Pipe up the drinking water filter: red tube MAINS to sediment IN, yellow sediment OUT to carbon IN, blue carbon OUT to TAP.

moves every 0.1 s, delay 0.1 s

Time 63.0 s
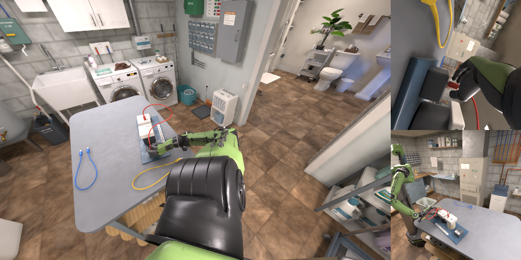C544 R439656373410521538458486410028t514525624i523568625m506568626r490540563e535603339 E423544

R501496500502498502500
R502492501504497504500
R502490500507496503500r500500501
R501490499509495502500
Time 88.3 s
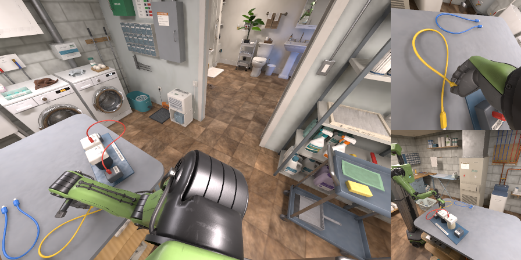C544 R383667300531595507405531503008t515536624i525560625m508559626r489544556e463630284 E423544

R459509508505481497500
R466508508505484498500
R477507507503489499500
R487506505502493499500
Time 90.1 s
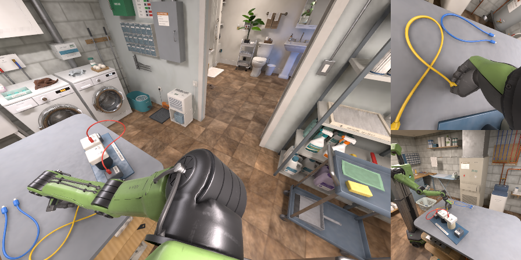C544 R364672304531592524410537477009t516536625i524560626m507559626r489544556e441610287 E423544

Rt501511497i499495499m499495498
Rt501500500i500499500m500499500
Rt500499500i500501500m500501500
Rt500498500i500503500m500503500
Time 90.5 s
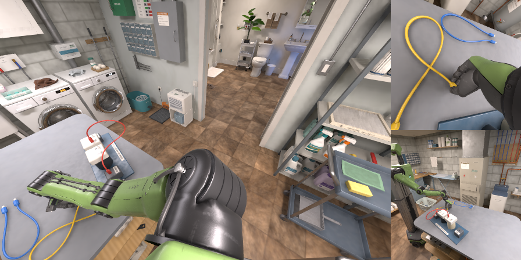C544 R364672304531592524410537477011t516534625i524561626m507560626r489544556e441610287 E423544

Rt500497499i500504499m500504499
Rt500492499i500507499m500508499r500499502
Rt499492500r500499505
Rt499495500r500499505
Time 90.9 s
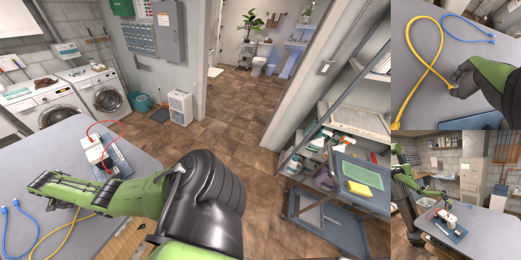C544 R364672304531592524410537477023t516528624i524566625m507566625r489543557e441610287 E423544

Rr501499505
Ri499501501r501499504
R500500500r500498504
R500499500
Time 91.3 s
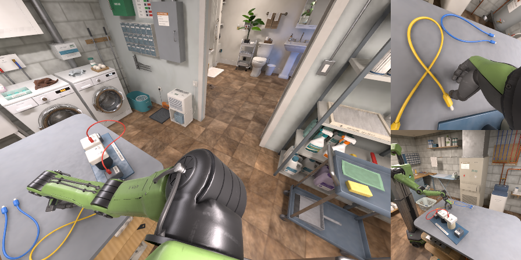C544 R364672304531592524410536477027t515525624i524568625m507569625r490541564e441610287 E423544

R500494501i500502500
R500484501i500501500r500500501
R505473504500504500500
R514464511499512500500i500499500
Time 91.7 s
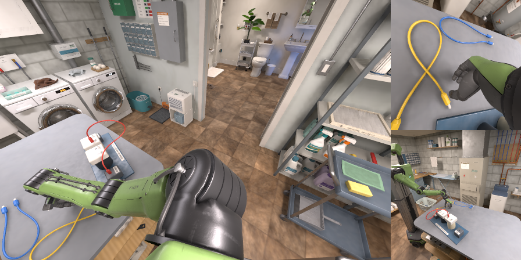C544 R364669304531592524410536477028t515525624i523569626m507569625r490540566e441610287 E423544

R524463518498520500500
R534468523497527500500
R541476524498531500500
R544482523498533501500
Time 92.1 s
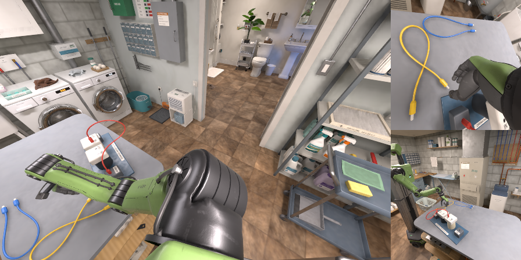C544 R376653312536593510407535506028t515525624i523568626m507569625r490540566e448616291 E423544

R546488521499532503500
R547493520500532504500
R548498518501532505500
R547502517502531506500
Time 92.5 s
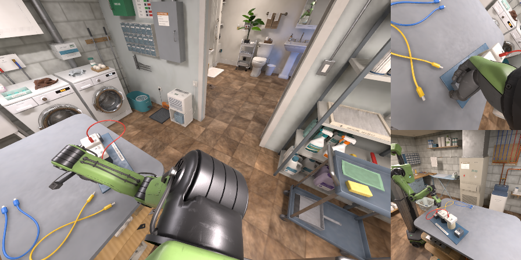C544 R395648319531595493418530549028t515525624i523568626m507569625r490540566e463626298 E423544

R548504515502531508500
R548505512502531509500
R549505509502530511500
R550504506502528512500
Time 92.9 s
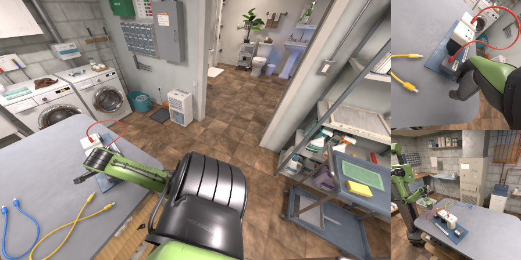C544 R415650324513598486445519581028t515525624i523568626m507569625r490540566e484633305 E423544

R550502502502526513500
R548499497500524513500
R541497493499520512500
R531496492499514509500
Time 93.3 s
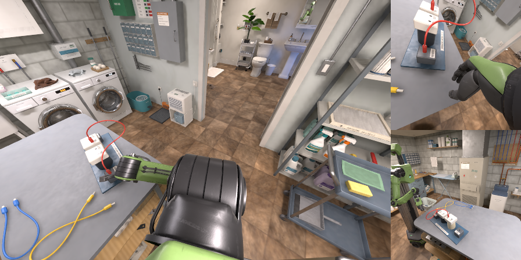C544 R435651324489599487476510597028t515525624i523568626m507569625r490540566e510634310 E423544

R518497494499509505500
R507499497
hold
hold
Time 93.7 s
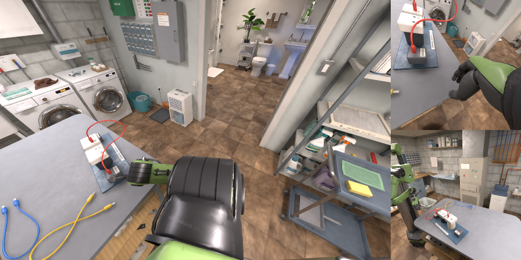C544 R442649322480597488486510599028t515525624i523568626m507569625r490540566e522632312 E423544

hold
B500500502
R500500500500500500500 B500500510
B500500521
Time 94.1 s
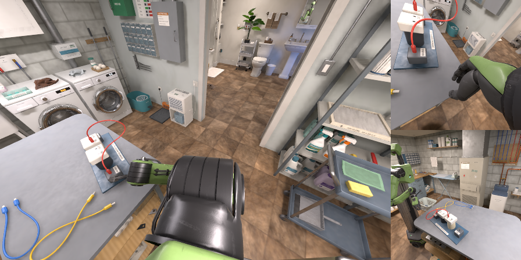C544 R442650322481597488486510599028t515525624i523568626m507569625r490540566e522632312 E423544

R499500499 B500500534
B500500544
B500500553
R499500499 B500500560
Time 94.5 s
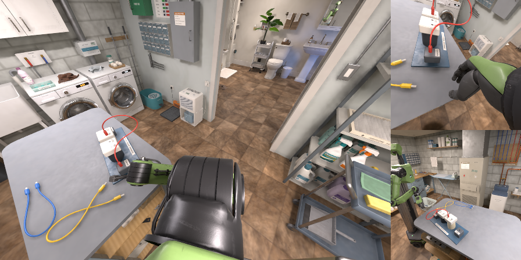C544 R441650322481597487486510598028t515525624i523568626m507569625r490540566e523632312 E423544

B500500567
B500500574
B500500578
B500500580
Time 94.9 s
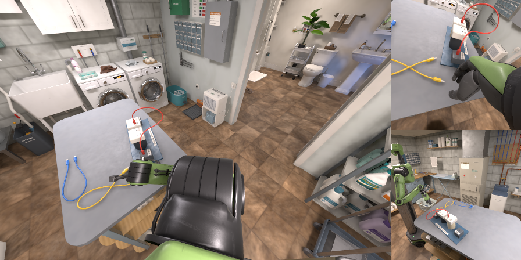C544 R441650322481597487486510598028t515525624i523568626m507569625r490540566e524632312 E423544

B500500580
B500500579
B500500576
B500500572
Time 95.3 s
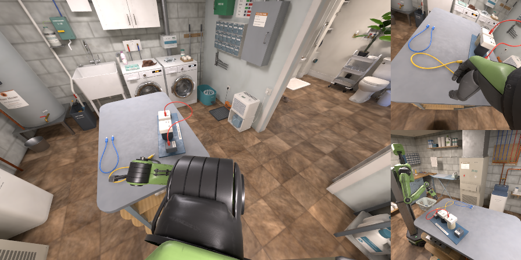C544 R441650322481597487486510598028t515525624i523568626m507569625r490540566e524632312 E423544

B500500567
B500500560
B500500551
B500500541
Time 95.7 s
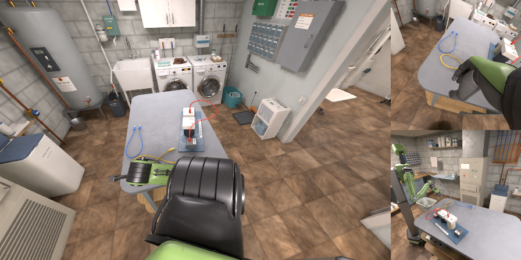C544 R441650322481597487486510598028t515525624i523568626m507569625r490540566e523632312 E423544

B500500530
B500500520
R501500500 B501500509
B506500506
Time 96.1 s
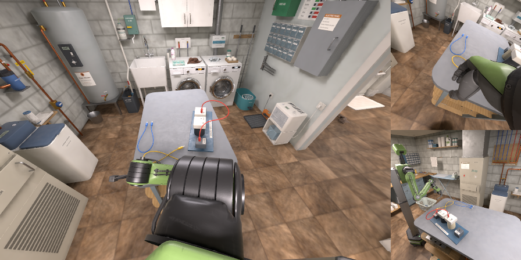C544 R441650322481597487486510598028t515525624i523568626m507569625r490540566e522632312 E423544

B515500510
B527500520
B539501530
B550502538
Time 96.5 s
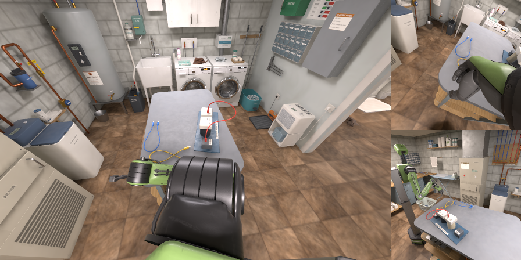C544 R441649322480597487486510598028t515525624i523568626m507569625r490540566e523632312 E422544

R496501500 B557502543
B562502545
B565503548
B566503550
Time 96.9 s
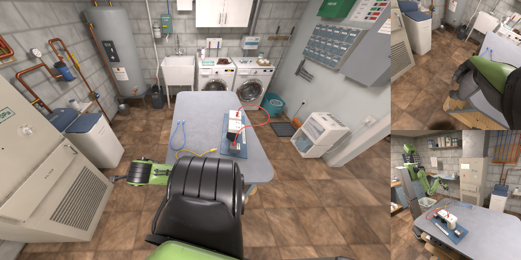C544 R441650322481597487486510598028t515525624i523568626m507569625r490540566e526632311 E423544

B564503548
B561503544
B554502540
R501499499 B545502533
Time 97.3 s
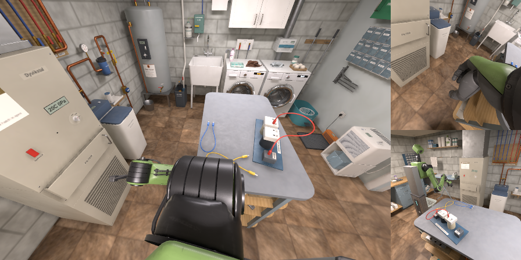C544 R442650322481597487486510598028t515525624i523568626m507569625r490540566e526632311 E423544

B535501526
B524501517
R503499499 B512501507
B504500500
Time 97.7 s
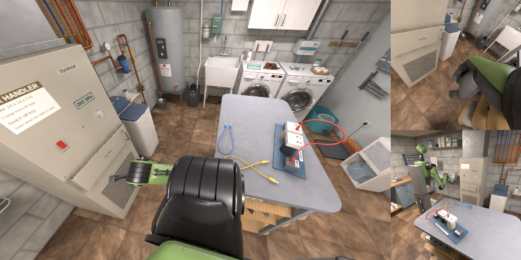C544 R442650322481597487486510598028t515525624i523568626m507569625r490540566e522632312 E423544

B504500492
R502499500 B509500485
B515500478
B521500471
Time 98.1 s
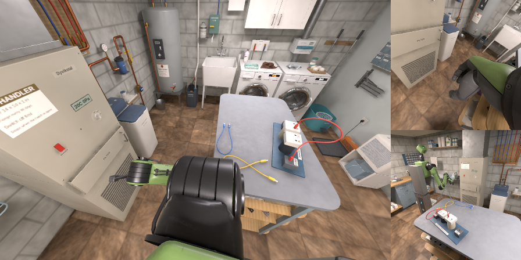C544 R441649322480597488486510599028t515525624i523568626m507569625r490540566e520632312 E423544

B525500464
B529499457
R501500500 B533499450
B538498445
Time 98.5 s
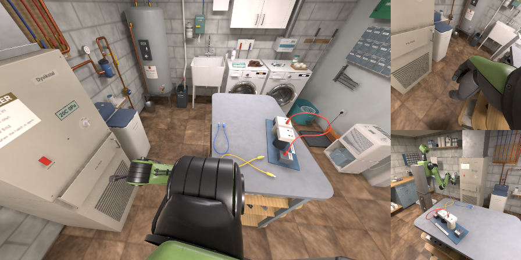C544 R441649322481597488486510599028t515525624i523568626m507569625r490540566e521632312 E423544

B541498440
R499501501 B545498435
B548497431
B551497425
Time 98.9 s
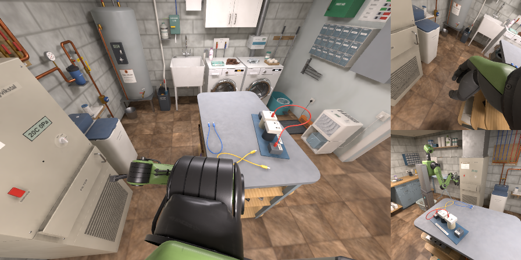C544 R442650323481597488486510599028t515525624i523568626m507569625r490540566e522632312 E423544

B553496422
B555496420
B557495417
B559495416
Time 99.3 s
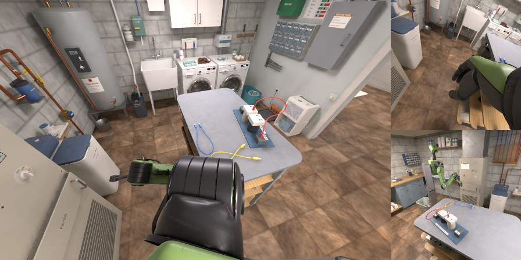C544 R442650323481597488486510599028t515525624i523568626m507569625r490540566e522632312 E423544

B560495415
B561495415
B560494414
B560494415
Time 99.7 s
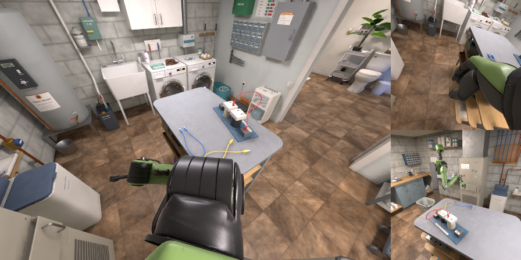C544 R442650323481597488486510599028t515525624i523568626m507569625r490540566e522632313 E423544

B560495418
B559495420
B557495420
B555495422
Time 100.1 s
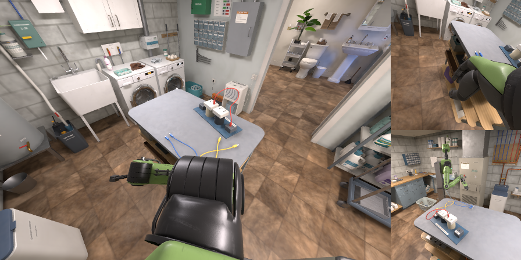C544 R442650323481597488486510599028t515525624i523568626m507569625r490540566e522632312 E423544

B553495427
B551496430
B548496435
B545496438
